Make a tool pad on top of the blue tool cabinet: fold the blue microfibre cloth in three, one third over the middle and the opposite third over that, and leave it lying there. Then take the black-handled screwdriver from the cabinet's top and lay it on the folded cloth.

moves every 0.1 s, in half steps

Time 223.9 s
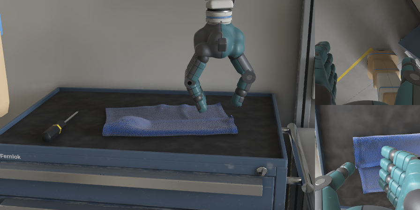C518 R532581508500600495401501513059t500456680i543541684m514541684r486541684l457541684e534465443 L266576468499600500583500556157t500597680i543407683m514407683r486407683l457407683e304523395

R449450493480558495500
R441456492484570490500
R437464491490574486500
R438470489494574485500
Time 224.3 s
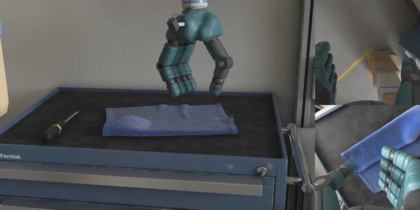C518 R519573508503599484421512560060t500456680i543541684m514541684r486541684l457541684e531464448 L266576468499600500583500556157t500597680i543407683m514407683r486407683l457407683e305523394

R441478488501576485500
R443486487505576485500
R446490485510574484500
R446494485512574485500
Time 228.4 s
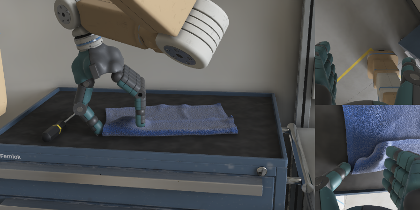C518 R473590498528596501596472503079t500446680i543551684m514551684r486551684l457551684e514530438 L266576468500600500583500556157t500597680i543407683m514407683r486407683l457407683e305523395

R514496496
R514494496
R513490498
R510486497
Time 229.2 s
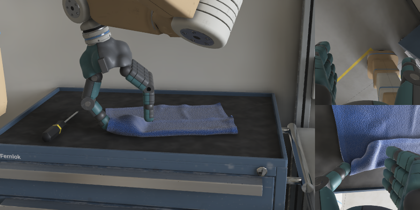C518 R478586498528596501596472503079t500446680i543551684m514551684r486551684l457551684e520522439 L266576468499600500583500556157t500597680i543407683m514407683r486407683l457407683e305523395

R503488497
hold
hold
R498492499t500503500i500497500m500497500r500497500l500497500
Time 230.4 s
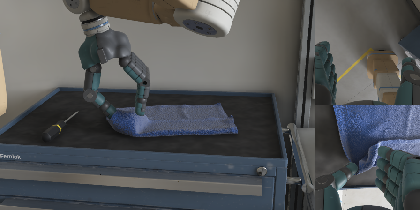C518 R477582499528596501596472503044t500463681i543532684m514532684r486532684l457532684e520519442 L266576468499600500583500556157t500597680i543407683m514407683r486407683l457407683e305523395

R498488499t500511498i500495499m500495499r500495499l500495499
R498488499t500502500i500498500m500498500r500498500l500498500
R497488501t500507498i500497499m500497499r500497499l500497499
R497488501t500498500i500502500m500502500r500502500l500502500
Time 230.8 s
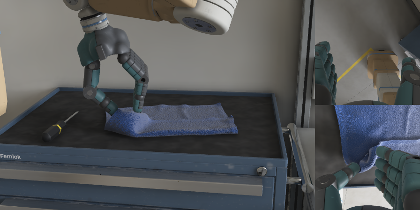C518 R477580500528596501596472503035t500468679i543529683m514529683r486529683l457529683e520518444 L266576468499600500583500556157t500597680i543407683m514407683r486407683l457407683e305523395

R498488499
Rt500497501
hold
hold
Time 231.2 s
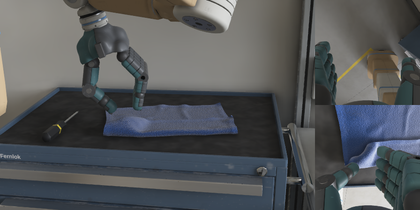C518 R476579500528596501596472503040t500466680i543531683m514531683r486531683l457531683e520517444 L266576468499600500583500556157t500597680i543407683m514407683r486407683l457407683e305523395

hold
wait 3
R503496499499508504500t500496500i500504500m500504500r500504500l500504500
R506498502497518508500t500491500i500509500m500509500r500509500l500509500
R507500505498524512500
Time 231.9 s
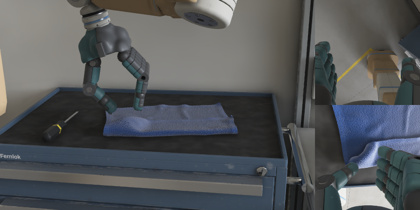C518 R477579501526597498597474497045t500463680i543535683m514535683r486535683l457535683e521515445 L266576468500600500583500556157t500597680i543407683m514407683r486407683l457407683e305523395

R509502505497528514500
R509502503497530514500
R509502503497532516500
R509502503497532516500
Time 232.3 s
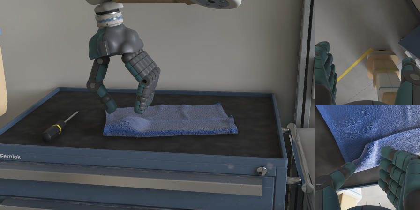C518 R478581502514599491596484475056t500458680i543540683m514540683r486540683l457540683e525507446 L266576468499600500583500556157t500597680i543407683m514407683r486407683l457407683e305523394

R509502503499530515500
R509504503502528513500
R510508501502524511500
R507514498501516509500
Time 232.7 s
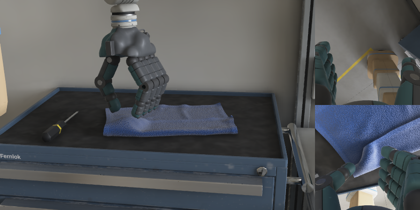C518 R480583504501599488589493455057t500457680i543540683m514540683r486540683l457540683e528500446 L266576468500600500583500556157t500597680i543407683m514407683r486407683l457407683e305523394

R503520497501508504500
R501522496
R499522497
R499512497
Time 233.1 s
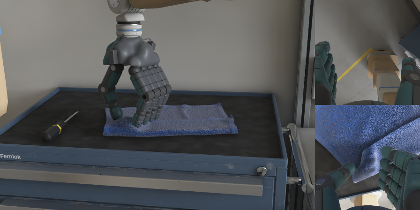C518 R480589504499599488588495452057t500457680i543540683m514540683r486540683l457540683e527505444 L266576468499600500583500556157t500597680i543407683m514407683r486407683l457407683e305523394

R499500496
hold
R501496496500502500500
R501496496
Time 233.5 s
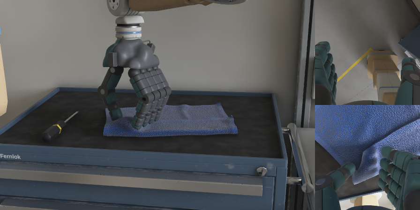C518 R480589504499599488588495452057t500457680i543540683m514540683r486540683l457540683e527506444 L266576468499600500583500556157t500597680i543407683m514407683r486407683l457407683e305523394

Rt500502500i500498500m500498500r500498500l500498500
Rt500508500i500492500m500492500r500492500l500492500
R499498496t500512500i500489500m500489500r500489500l500489500
R499500496t500512500i500489500m500489500r500489500l500489500
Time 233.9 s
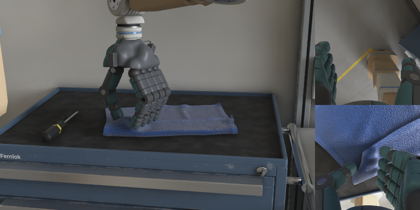C518 R480589504499599488587495451046t500462680i543534683m514534683r486534683l457534683e527506444 L266576468499600500583500556157t500597680i543407683m514407683r486407683l457407683e305523394

R501500498t500512500i500489500m500489500r500489500l500489500
R501498498t500506499i500498500m500498500r500498500l500498500
Rt500501500i500499500m500499500r500499500l500499500
Rt500501500
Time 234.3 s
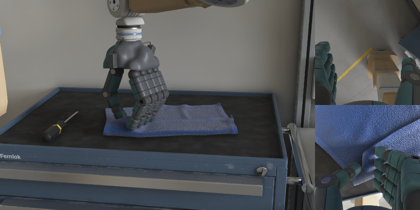C518 R480590504499599488587495451030t500471680i543527683m514527683r486527683l457527683e527507443 L266576468499600500583500556157t500597680i543407683m514407683r486407683l457407683e305523394

Rt500511497i500494499m500494499r500494499l500494499
Rt500522492i500490497m500490497r500490497l500490497
Rt500528488i500487496m500487496r500487496l500487496
Rt500522491i500490497m500490497r500490497l500490497
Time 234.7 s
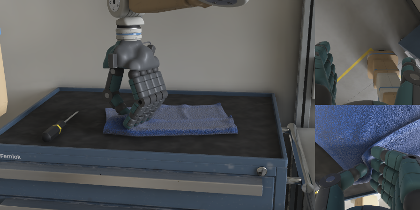C518 R480590504499599488587495451002t500489673i543517680m514517680r486517680l457517680e527507443 L266576468499600500583500556157t500597680i543407683m514407683r486407683l457407683e305523394

Rt500510496i500494499m500494499r500494499l500494499
Rt500501502i500498501m500498501r500498501l500498501
Rt500496503i500500501m500500501r500500501l500500501
Rt500494504i500501501m500501501r500501501l500501501
Rt500493504i500501501m500501501r500501501l500501501
Rt500493503
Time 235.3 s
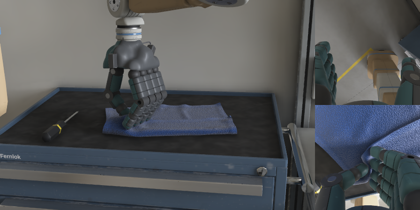C518 R480590504499599488587495451003t500487676i543516682m514516682r486516682l457516682e527507443 L266576468499600500583500556157t500597680i543407683m514407683r486407683l457407683e305523394

Rt500494503i500501501m500501501r500501501l500501501
hold
Rt500496502
hold
Rt500502500i500499500m500499500r500499500l500499500
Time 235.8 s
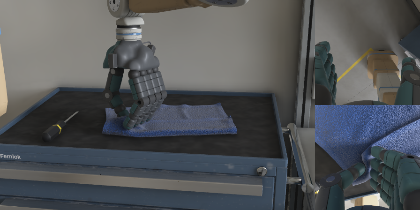C518 R480590504499599488587495451012t500480679i543518683m514518683r486518683l457518683e527507443 L266576468499600500583500556157t500597680i543407683m514407683r486407683l457407683e305523394

Rt500512495i500495498m500495498r500495498l500495498
Rt500521490i500490497m500490497r500490497l500490497
Rt500524487i500488496m500488496r500488496l500488496
Rt500519490
hold
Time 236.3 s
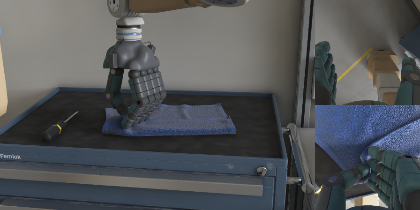C518 R480590504499599488587495451000t500489676i543512681m514512681r486512681l457512681e527507443 L266576468499600500583500556157t500597680i543407683m514407683r486407683l457407683e305523394

R499492496t500518491i500492497m500492497r500492497
R499484497l500492497
R500476500
R499472502
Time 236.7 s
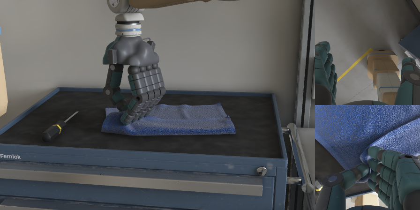C518 R480587504499599488587495451000t500489676i543512681m514512681r486512681l457512681e527504444 L266576468499600500583500556157t500597680i543407683m514407683r486407683l457407683e305523394

R499472502
R499472502
R499470502
R499472502
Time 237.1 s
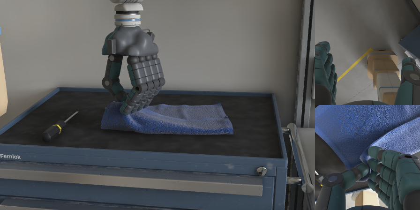C518 R480582505499599488587495451000t500489676i543512681m514512681r486512681l457512681e528499446 L266576468499600500583500556157t500597680i543407683m514407683r486407683l457407683e305523394

R500472500
R502472501
R502474501
R500484500
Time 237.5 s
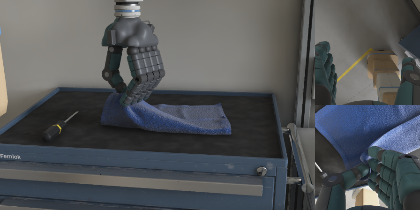C518 R480577506499599488587495451000t500489676i543512681m514512681r486512681l457512681e529493448 L266576468499600500583500556157t500597680i543407683m514407683r486407683l457407683e305523394

hold
hold
hold
hold
R502496494508500503500
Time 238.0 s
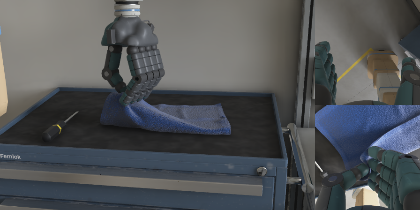C518 R480577506499599489587496451000t500489676i543512681m514512681r486512681l457512681e529493448 L266576468499600500583500556157t500597680i543407683m514407683r486407683l457407683e305523394

R503496491514500507500
R504496489516498508500
R502496488516498508500
R503496491516500508500
